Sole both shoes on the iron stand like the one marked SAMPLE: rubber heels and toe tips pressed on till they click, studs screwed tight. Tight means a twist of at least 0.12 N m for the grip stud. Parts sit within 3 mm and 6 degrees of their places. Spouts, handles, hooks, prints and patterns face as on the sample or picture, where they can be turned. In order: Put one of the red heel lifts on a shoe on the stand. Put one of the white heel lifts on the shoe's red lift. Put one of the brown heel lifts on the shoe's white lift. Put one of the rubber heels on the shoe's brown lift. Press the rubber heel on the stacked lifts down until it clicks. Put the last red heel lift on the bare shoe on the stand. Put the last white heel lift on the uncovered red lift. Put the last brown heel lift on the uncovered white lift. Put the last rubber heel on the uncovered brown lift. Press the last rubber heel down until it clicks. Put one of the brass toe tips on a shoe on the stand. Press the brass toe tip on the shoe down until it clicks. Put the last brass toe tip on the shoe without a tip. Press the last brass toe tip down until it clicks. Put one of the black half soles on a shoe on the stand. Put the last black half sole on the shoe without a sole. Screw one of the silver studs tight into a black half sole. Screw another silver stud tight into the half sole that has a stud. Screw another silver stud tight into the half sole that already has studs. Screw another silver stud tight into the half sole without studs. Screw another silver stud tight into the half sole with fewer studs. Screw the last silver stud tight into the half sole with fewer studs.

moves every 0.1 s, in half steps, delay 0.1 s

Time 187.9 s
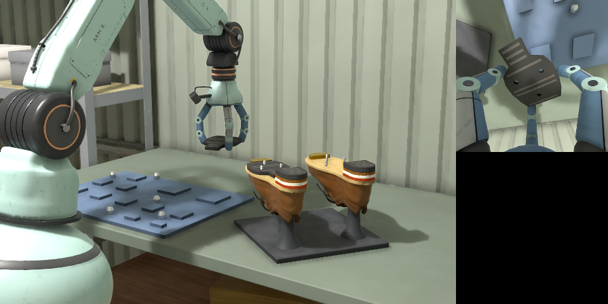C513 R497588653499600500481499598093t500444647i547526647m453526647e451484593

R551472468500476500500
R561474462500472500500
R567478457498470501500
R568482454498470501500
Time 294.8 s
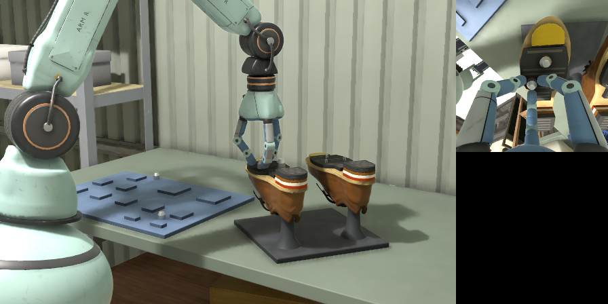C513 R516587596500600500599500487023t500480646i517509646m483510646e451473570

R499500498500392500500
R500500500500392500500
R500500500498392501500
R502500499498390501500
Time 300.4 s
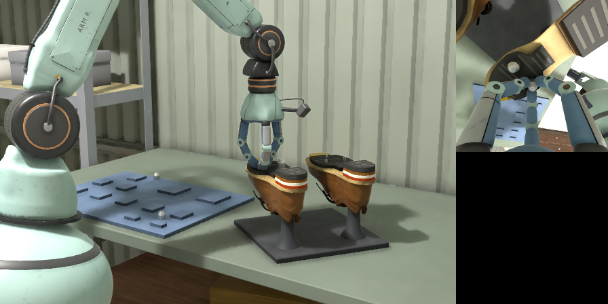C513 R516588596499600500418500443012t500487646i513507646m487507646e452474570

hold
hold
R500498500500494500500t500506498i491496496m509497496
R500498500500486500500t500499500i499500500m501500500
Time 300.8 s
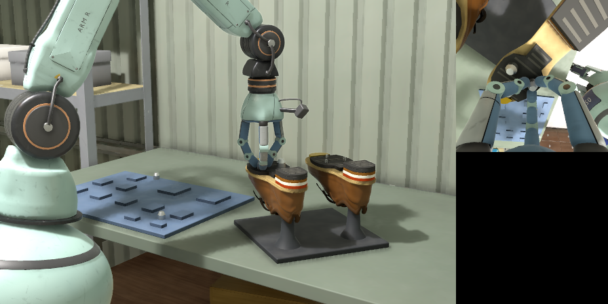C513 R516588596499600500414500448012t500487646i513507646m487507646e452474570

R500498500500470500500t500498500i502501500m498501500
R500498500500450500500t500496500i503502500m497502500
R500498500500424500500
R500498500500402500500
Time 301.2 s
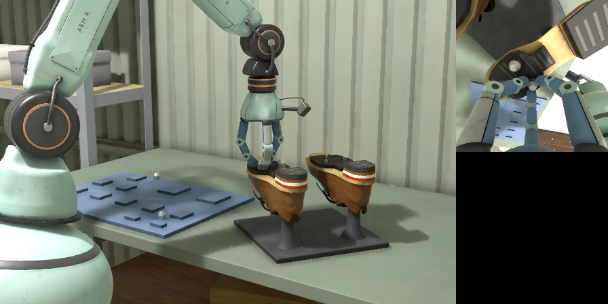C513 R516588596499600500428500430017t500484646i515509647m485508646e452474570

R500498500500392500500t500498500
R500498500500392500500m499501500
R498498501500392500500t500498500i501500500
R497500499500390500500
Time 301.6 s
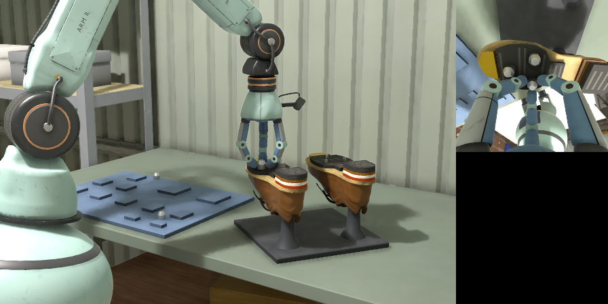C513 R516588596499600500498500400021t500482646i517509647m484509646e452474570

R499500498500392500500
R500500500500394500500
R500500500500390500500
R500500500500390500500
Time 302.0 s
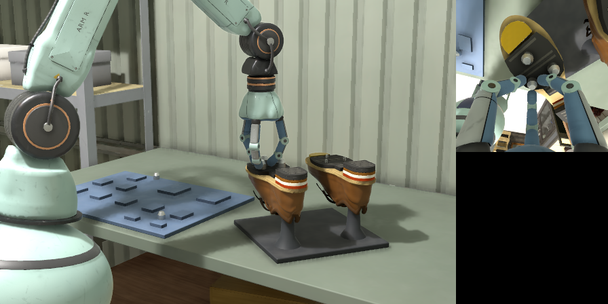C513 R516588596500600500572501431023t500480646i517509647m483510646e451474570

R500500500500390500500
R500500500500390500500
R501500497500390500500
R501500497500392500500i500501500
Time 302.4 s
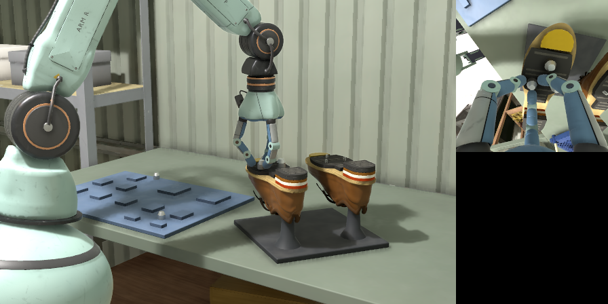C513 R516588596500600501600500508023t500480646i517509647m483510646e451473570

R500500500498390501500
R500500500498392501500
R500500500500390500500
R500500500500392500500
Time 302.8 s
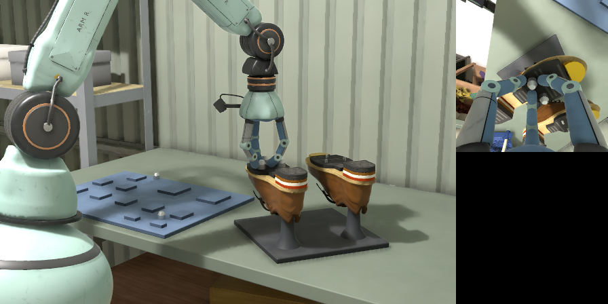C513 R516588596499600500561500579024t500480646i517510647m483510646e452474570

R500500500500390500500
R501500502500392500500
R501500502500392500500
R500502500500392500500
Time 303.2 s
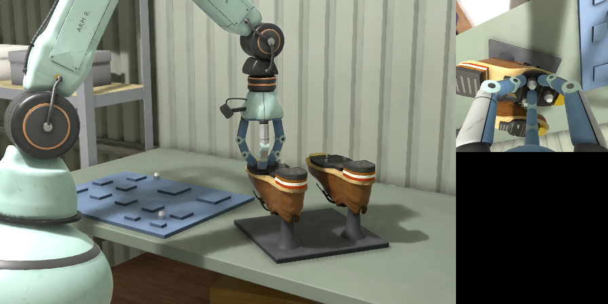C513 R516588596499600501483499599024t500480646i517510647m483510646e452474570

R500502500500392500500
R500502500500390500500
R500502500500390500500
R500500500500392500500
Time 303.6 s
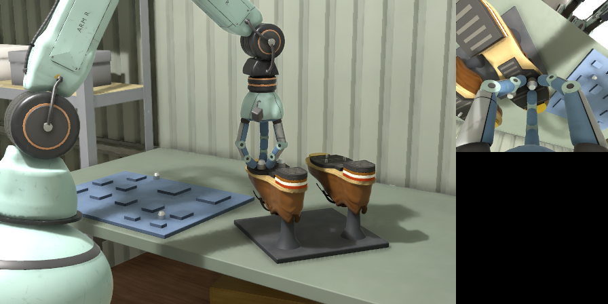C513 R516588596499600500416499555024t500480646i517510647m483510646e452474570

R500500500500408500500
R500502500502428499500
R500502500502456499500
hold
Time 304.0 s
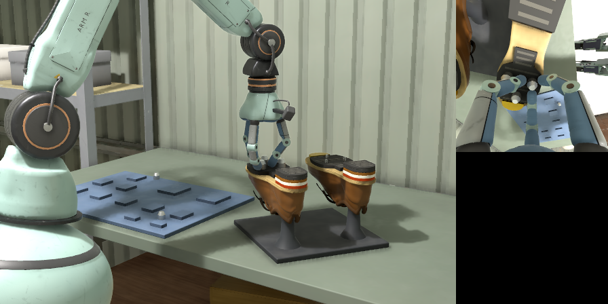C513 R516588596499600501401499487024t500480646i517510647m483510646e452474570

hold
hold
R500500500500506500500t500504500i495497500m504498500
R500500500500510500500
